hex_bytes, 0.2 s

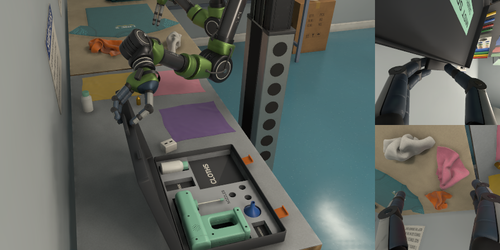R -155 641 2016, -24 94 24, -15 21 -97, 126, tips 0 -75 146, 12 74 147, -12 74 147. L -160 536 830, -34 54 -77, 92 0 -40, 25, tips 0 22 145, 12 -21 147, -12 -20 146. Base. Camera 884, 0 56 83, 100 0 0

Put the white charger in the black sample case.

800800800800800800000800800800800800800800800800800800800800800800BFF8008347FA8007CC8058007C47FF800800800
